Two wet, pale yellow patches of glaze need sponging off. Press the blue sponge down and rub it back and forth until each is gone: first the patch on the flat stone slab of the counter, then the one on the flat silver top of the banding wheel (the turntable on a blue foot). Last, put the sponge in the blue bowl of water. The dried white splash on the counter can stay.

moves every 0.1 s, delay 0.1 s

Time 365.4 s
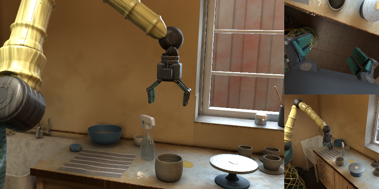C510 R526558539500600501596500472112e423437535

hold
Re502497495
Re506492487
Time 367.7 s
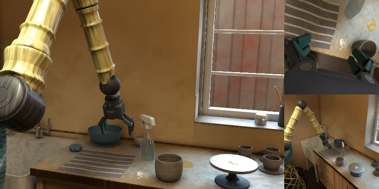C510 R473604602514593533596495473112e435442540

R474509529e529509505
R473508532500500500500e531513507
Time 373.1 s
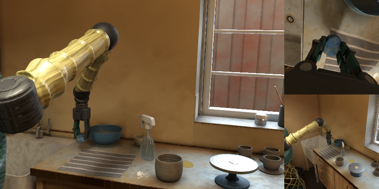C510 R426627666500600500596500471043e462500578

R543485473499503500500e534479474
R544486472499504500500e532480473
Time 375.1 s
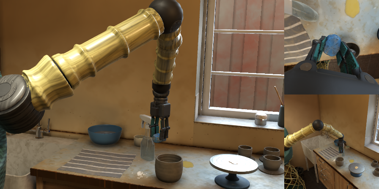C510 R529610616499600500571500430043e519486517

R542517525500504499500
R539523526501503499500
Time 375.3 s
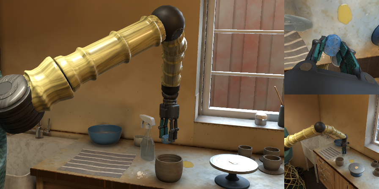C510 R537612620499600499570500428043e520489519

R537526526501502499500
R535531525
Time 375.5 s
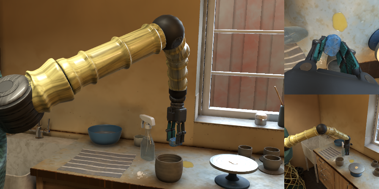C510 R546617625499600499568500427043e521496524

R530534524
R523534518e500539521
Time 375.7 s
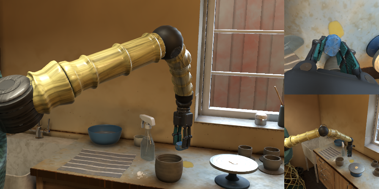C510 R555626631499600499568500426043e520509533

R514530512
R506521506
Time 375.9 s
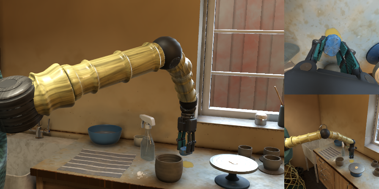C510 R559632633499600499567500426043e521513535

R500511503
hold
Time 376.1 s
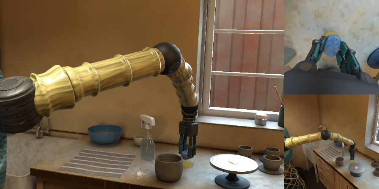C510 R560636634500600499568500426043e520518537

hold
R499499500
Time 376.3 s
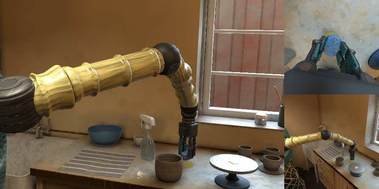C510 R560636634500600500568500426043e520518538

R499500500500501500500
hold
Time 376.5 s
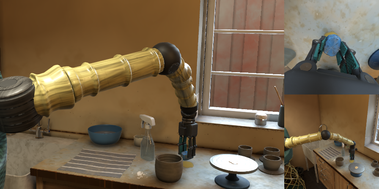C510 R560637634500600500567500426043e520518538

R499499500
hold
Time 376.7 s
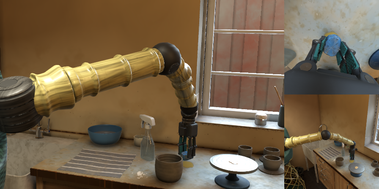C510 R560637634500600500567500426043e520518538

hold
hold
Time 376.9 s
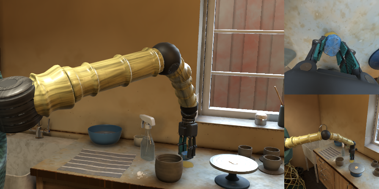C510 R560636634500600500567500426043e520518538

R499498500
hold
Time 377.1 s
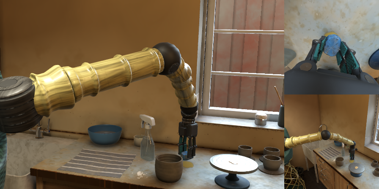C510 R560636634500600500567500426043e520518538

hold
hold
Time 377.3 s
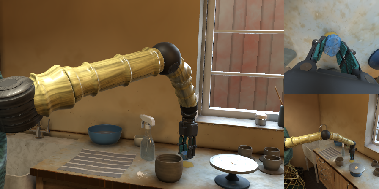C510 R560636634500600500567500426043e520518538

R499510498
R500520496
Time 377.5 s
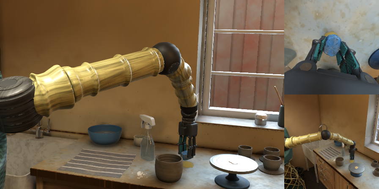C510 R559636634500600500567500426043e520518538

R500520497
R499514500
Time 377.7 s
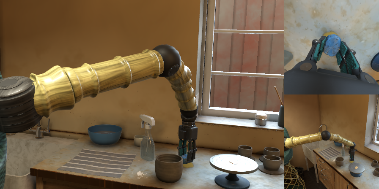C510 R560642633500600500567500426043e520520538

R490506509
R484501515
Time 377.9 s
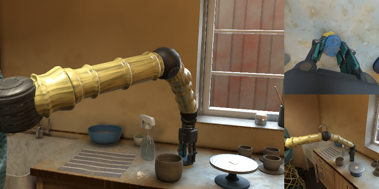C510 R559644633500600500567500426043e520522539

R497500505
R517500489e510504488
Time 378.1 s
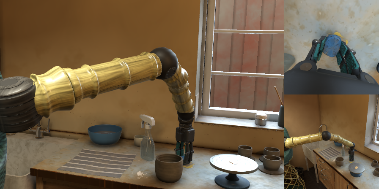C510 R557644636500600499567499426043e518523542

R529500479
R528500481
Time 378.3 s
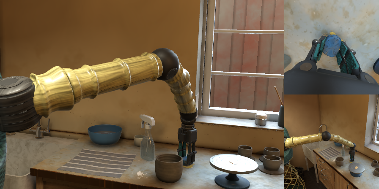C510 R561644633500600500567499426043e520523540

R511500499
R494500517
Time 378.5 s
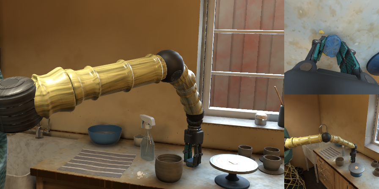C510 R567644629500600500567500426043e522524537

R484499529
R482499532
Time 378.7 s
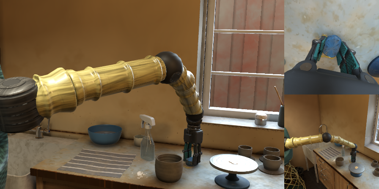C510 R565644634500600500567500426043e521525539

R483499529
R489500522
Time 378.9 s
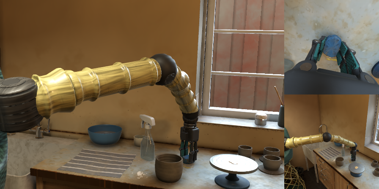C510 R562644642500600499567500426043e517528545

R503501502
R515502482
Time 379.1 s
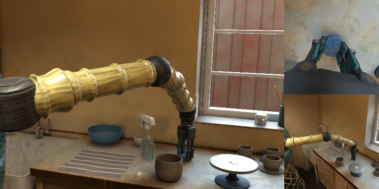C510 R561644645500600499567499426043e515531549

R521500470e520493476
R522498467
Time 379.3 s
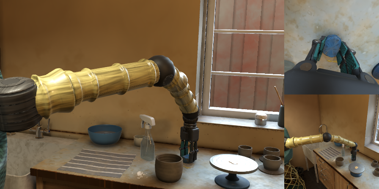C510 R564645640500600500567500426043e516530547

R520498469
R515500476
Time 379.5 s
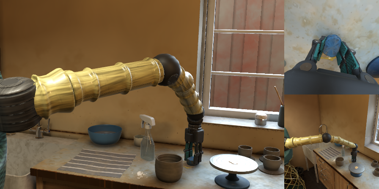C510 R569644633500600500567500426043e521528540

R498500494
R480500513
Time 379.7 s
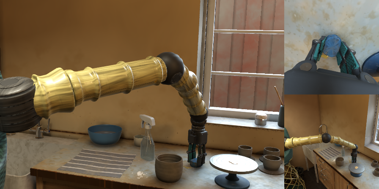C510 R570644629500600500567500426043e523526536

R466499525
R462499528
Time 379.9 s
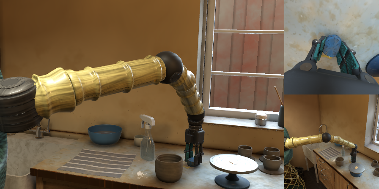C510 R566644633500600500567500426043e522526538

R464499526e486502517
R472500519e490502511
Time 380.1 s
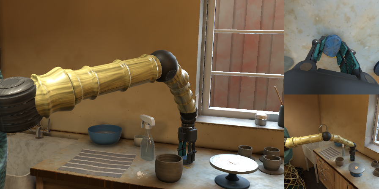C510 R558644639500600500567499426043e518525543

R494501498e500497499
R513500480
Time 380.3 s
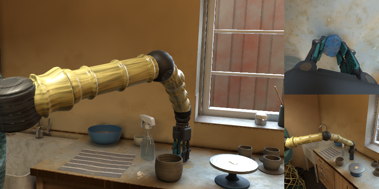C510 R553644642501600500567499426043e516526546

R525499466
R527499462
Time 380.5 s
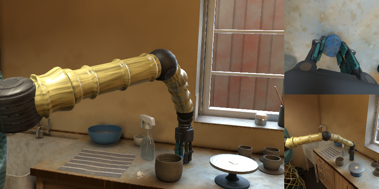C510 R559644634500600500567500426043e520523540

R525499465
R519499473
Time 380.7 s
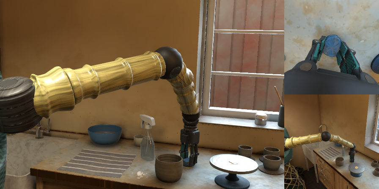C510 R564644626500600500567500426043e523521534

R500500492
R480500511e495500508
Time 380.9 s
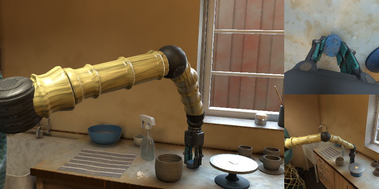C510 R565644623500600500567500426043e525520532

R466499525
R463499528
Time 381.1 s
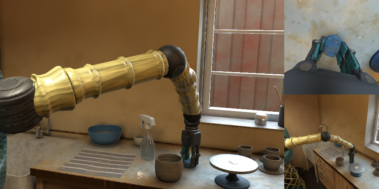C510 R561644627500600500567500426043e524520533

R465499526
R472500519
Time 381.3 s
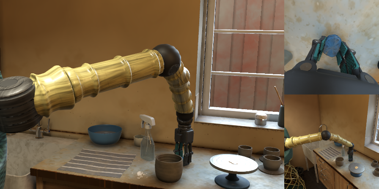C510 R553644634500600500567499426043e520520538

R491500501
R510500483
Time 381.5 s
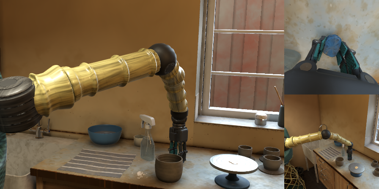C510 R549644636501600499567499426043e517519542

R521499470
R523499466e520495470
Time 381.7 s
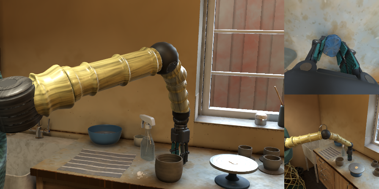C510 R553644630500600500567500426043e520517537

R521499469
R517498475
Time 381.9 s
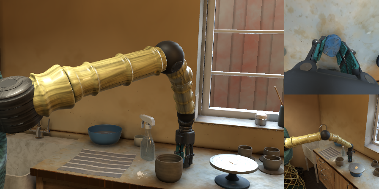C510 R556644624500600500567500426043e523517534

R511489485
R507479493
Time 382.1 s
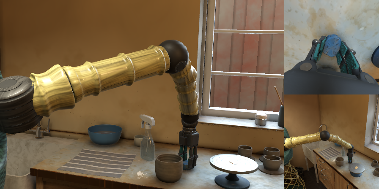C510 R560644619500600500567500426043e525516529

R510466495
R516459492
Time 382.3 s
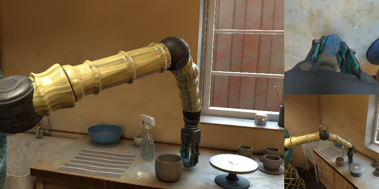C510 R561638618500600500567500426043e526513526

R523458489e507486478
R528461486
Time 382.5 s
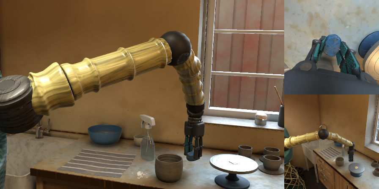C510 R565629616500600500567500426043e527508522

R533465484
R536468483
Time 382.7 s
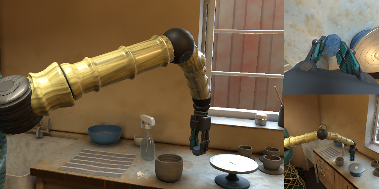C510 R574619611500600500567500426043e529505515

R538475481
R539481480e509505483
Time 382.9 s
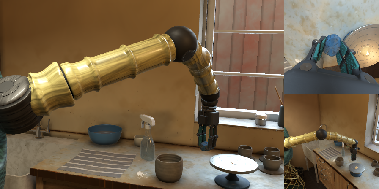C510 R580614608500600500567500426043e530505513

R536488480500500500500
R530493483
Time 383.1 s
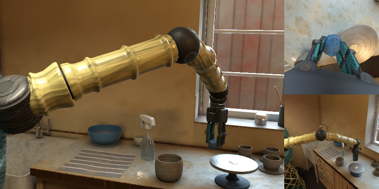C510 R589611603500600500567500426043e532506509

R519496489
R508497495
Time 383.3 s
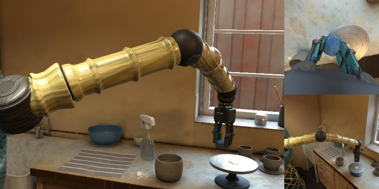C510 R596610599499600500567501426043e533507506

R501496499
hold
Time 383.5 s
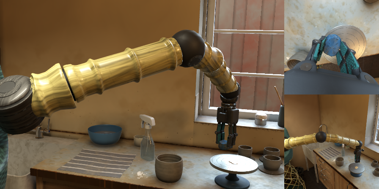C510 R597610598499600500567501426043e533507505

hold
hold
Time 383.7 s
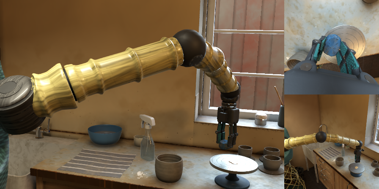C510 R597609598500600500567500426043e533507505

hold
R497500500
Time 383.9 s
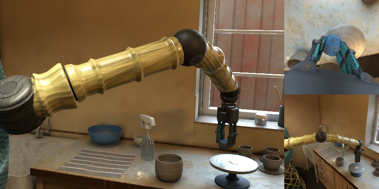C510 R597609598500600500567500426043e533506505

R497501500
R496501500
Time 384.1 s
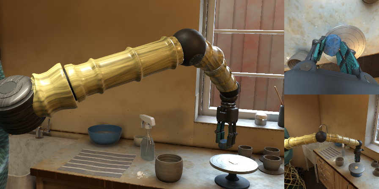C510 R596609599500600500567500426043e533506505

hold
hold
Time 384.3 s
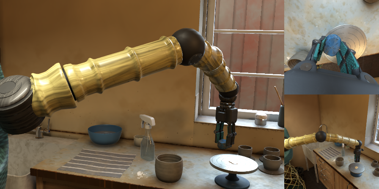C510 R595609599500600500567500426043e533506505

hold
hold
